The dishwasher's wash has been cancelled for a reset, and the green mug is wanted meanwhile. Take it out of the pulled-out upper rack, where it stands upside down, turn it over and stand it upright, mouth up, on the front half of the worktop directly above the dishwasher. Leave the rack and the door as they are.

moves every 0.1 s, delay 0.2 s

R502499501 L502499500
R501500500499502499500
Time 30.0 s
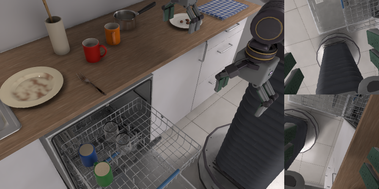C545 R529601445500600501433500574112e555566539 L564613363500600500433500574112e652558313

R499503499498506497500
R496506498496513494500
R495509496493522490500
R494510493490532485500
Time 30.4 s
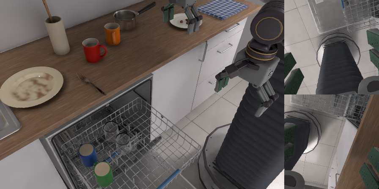C545 R529602444502600499436502577112e555566539 L564613363500600500433500574112e652558313

R493511490488539481500
R491512489487543478500
R489513488488545477500
R486512486490545475500
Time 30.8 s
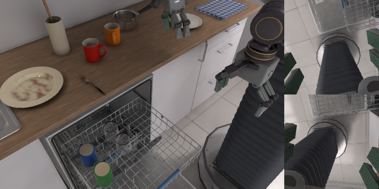C545 R526607441519597483475522594112e559559542 L564613363500600500433500574112e652558313

R484512483492544473500
R481512481494543471500
R479512478496542470500
R477511476498540470500
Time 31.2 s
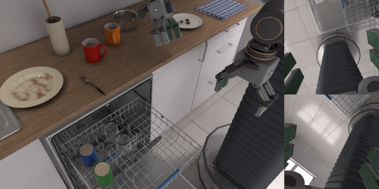C545 R520613436531583453546530584112e562556544 L564613363500600500433500574112e652558313

R476510475500538470500
R475509473501536470500
R474510472501534472500
R474510471500533474500
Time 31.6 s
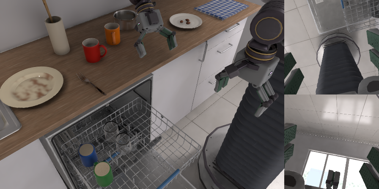C545 R508619425529567432594495535112e557563541 L564613363500600500433500574112e652558313

R474511470497534474500
R474511468494535474500 L502498500
R474513467490536474500
R475514466485537474500
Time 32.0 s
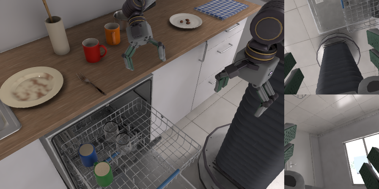C545 R497624412517557420590457489112e551576537 L564613363500600500433500574112e652558312

R477515467481536475500
R481515470477534477500
R485515474477531479500
R488514480479527482500
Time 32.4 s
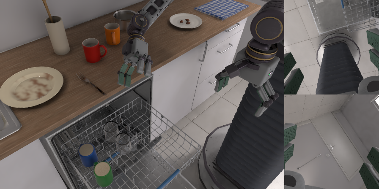C545 R486631398490537407553423464112e549588533 L564613363500600500433500574112e652558312

R490511484481523484500
R492511487482521484500
R492512487481522482500
R491515485480524480500e517557472
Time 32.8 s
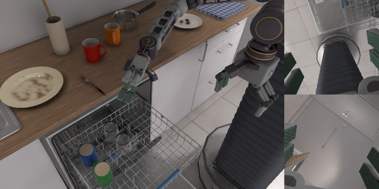C545 R481638390463517409518405475112e551605529 L564613363500600500433500574112e652558312

R490516484480526477500e511547467
R489513484481528475500e505537462
R489517484484529473500
R489516485487530473500
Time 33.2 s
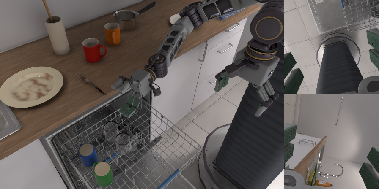C545 R476645384437510423483401502112e558626520 L564613363500600500433500574112e652558313

R490516486489531473500
R491514487490531474500e501525437
R492513487489531477500e493511439
R493511488488531480500e490502440
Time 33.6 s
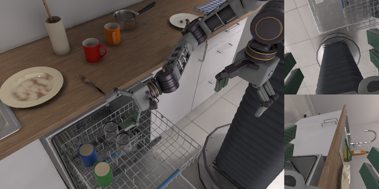C545 R471653379416527453455417533112e560639501 L564613363500600500433500574112e652558313

R494509489485532482500e499504436
R495509489481534484500e508506432
R497509489477535485500e512502432
R500509488472536486500e512497435
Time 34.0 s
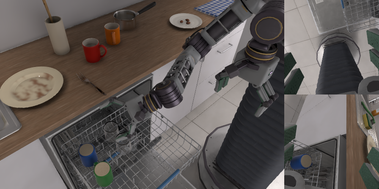C545 R468658375412544481455437563112e559643477 L564613363500600500433500574112e652558313

R502508489470535487500
R503507490472531488500
R502505492477524490500
R503503495485516493500
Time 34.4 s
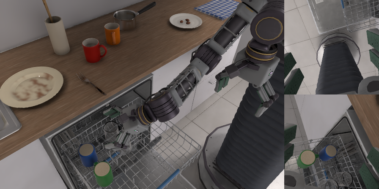C545 R467663370420560505486475596112e565643453 L564613363500600500433500574112e652558313

R503501498491509496500
R502498499496504499500
hold
hold
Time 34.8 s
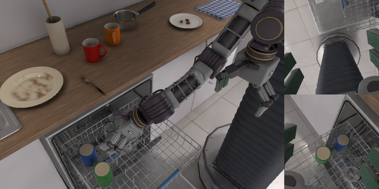C545 R468665367430571509511499599112e567641443 L564613363500600500433500574112e652558313

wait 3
R501497501
R502496501
hold
hold
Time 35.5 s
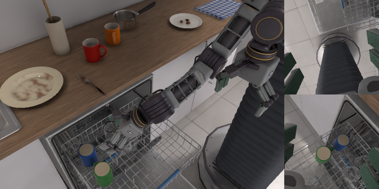C545 R468665367430571509512500599112e567641442 L564613363500600500433500574112e652558313

hold
R501499501 L501500500
R501503501e498502498 L501503500e499506501
R501508501e498508498 L502508500e499512501
R502514500e498514497 L502514500e499518500
R501517500e498517497 L501518500e499521501
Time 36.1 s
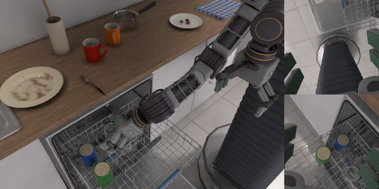C545 R468665368430570509512500599112e567641443 L564613363500600500433500574112e652558313

R501522500e499520497 L501523500e498524501
R501526500e499521498 L501526500e498527500
R502525500e500521498 L502525501e499526500
R501520501e499520498 L502521501e499524500
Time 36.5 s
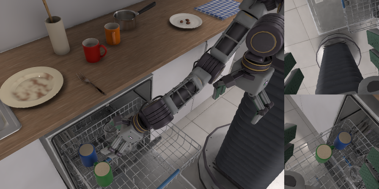C545 R468674368430571509512500599112e567649443 L564622363500600500433500574112e652566313

R501518500e499519497 L502519500e499523501
R501519500e498519497 L501519500e499523501
R501520500e499520497 L501521500e499523501
R501520501e499520498 L501521500e499524501
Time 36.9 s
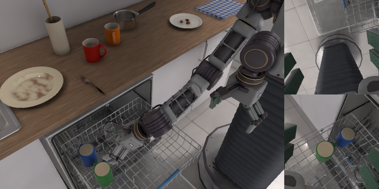C545 R468684368430571509512500599112e567659443 L564632363500600500433500574112e652576312

R501519500e499519498 L501519500e499523500
R502519500e499519498 L502519501e499523500
R502518500e499519497 L502519501e499522501
R501519501e499519497 L501519500e499523501
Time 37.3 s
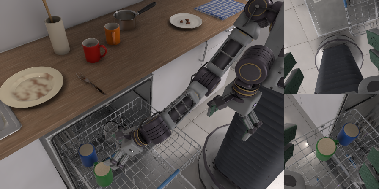C545 R468692367430571509512500599112e567668443 L564640363500600500433500574112e652585313

R501519501e499519497 L501519500e499523501
R501520500e499519498 L501521500e499524500
R501519500e498519498 L501520500e499522500
R501519500e498519498 L501520500e499523500
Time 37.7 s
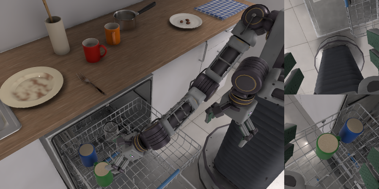C545 R468702368430571509512500599112e567677443 L564650363500600500433500574112e652594313

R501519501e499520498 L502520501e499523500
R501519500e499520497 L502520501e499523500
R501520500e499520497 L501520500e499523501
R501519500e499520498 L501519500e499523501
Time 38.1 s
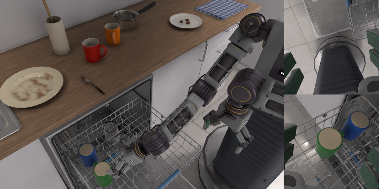C545 R468711367430570509512500599112e567686443 L564659363500600500433500574112e652603313

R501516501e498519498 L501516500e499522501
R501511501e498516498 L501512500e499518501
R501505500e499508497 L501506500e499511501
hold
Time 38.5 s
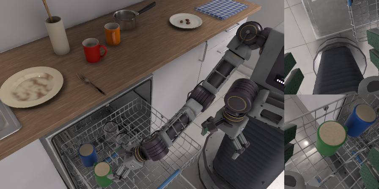C545 R468720367430571509512500599112e567695443 L564668363500600500433500574112e652612313

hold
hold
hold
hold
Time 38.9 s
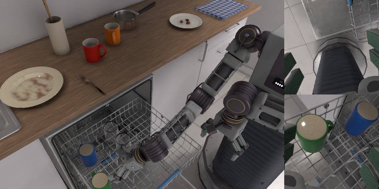C545 R468721367430570509512500599112e567697442 L564669363500600500433500574112e652614313

R502499499500497501500
R503498497500493502500
R505498494499487503500
R506498492499482504500
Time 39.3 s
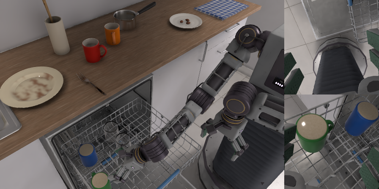C545 R468721367429570508511500599112e567698443 L564669363500600500433500574112e652615313

R506499492500481504500
R506498492500482504500
R505498493500486504500
R504498495499491503500
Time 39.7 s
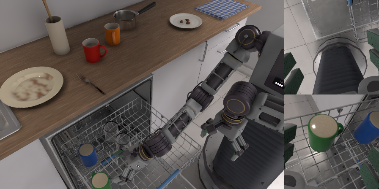C545 R470721365426567493491501600112e568702451 L564669363500600500433500574112e652615313

R502498498499496501500
hold
hold
hold
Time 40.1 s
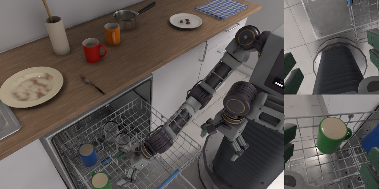C545 R471721362426564480474500597112e569704456 L564669363500600500433500574112e652615313

R496504499500499500500
R490510498501498500482
R482517498501498500500
R477522496500497501500
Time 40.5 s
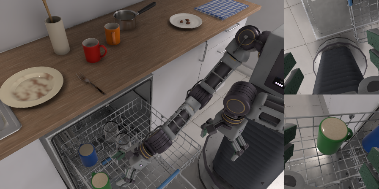C545 R470723362427565479473500596112e568704455 L564669363500600500433500574112e652615313

R475524495
R476521494500498500500
R480517494500499500500
R483514496
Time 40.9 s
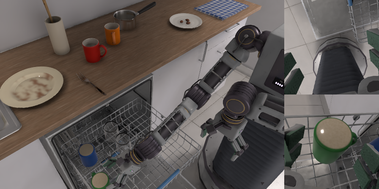C545 R461731360427564477470500595094e565701453 L564669363500600500433500574112e652615313

R489510497
R492505498
hold
hold
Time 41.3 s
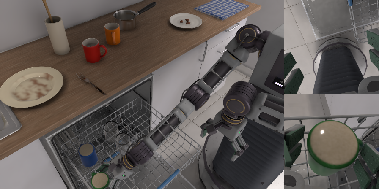C545 R453739358427565477469500595094e562696447 L564669363500600500433500574112e652615313

hold
hold
R501498500500500500460
R501498500500500500460
R501498500500500500460
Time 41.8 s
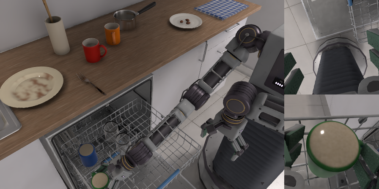C545 R453739358427564477469500595094e562695446 L564669363500600500433500574112e652615313

R502500500500500500460
R501500500500500500490
R500500500500500500490
R500499500500500500490
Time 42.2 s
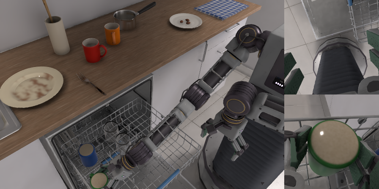C545 R453739358427564477469500595076e562695446 L564669363500600500433500574112e652615313

R501493501
R502484501
R502467501
R503453502
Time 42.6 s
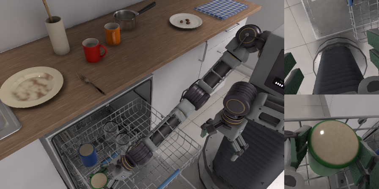C545 R453739358427564477469499595076e562695446 L564670363500600500433500574112e652615313

R504442503e491494504
R505437504
R506436508500501500500
R508438514500503500500
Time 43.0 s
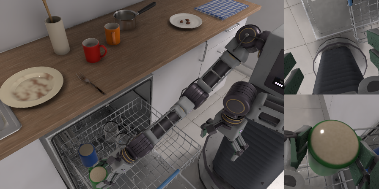C545 R454722358427564477469500595076e560695449 L564669363500600500433500574112e652615313

R512441522500505500500
R516444529500507501500
R518448535500508501500
R519450539500509501500
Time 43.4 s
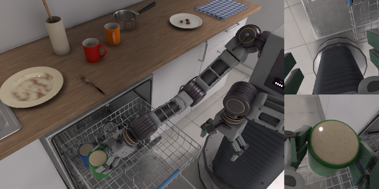C545 R456698364427565479473500596076e557693451 L564670363500600500433500574112e652615313

R520451541500510500500
R521451541500510500500e492495508
R521451541501510500500
R520451540501510500500
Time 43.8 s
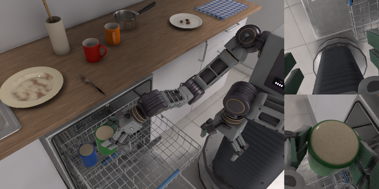C545 R464678379424564488484500599076e557694455 L564670363500600500433500574112e652615313

R520451541500511500500
R521452541500511501500
R521454543500510501500
R519457544500509500500e490489502
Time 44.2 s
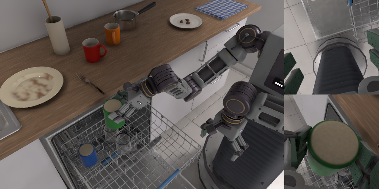C545 R471659396424565499498500600076e553691458 L564670363500600500433500574112e652615313

R514469542500507500500e504500486
R510480539500506500500e517510473
R509488541501505500500e520512473
R509492550501505501500e516512487
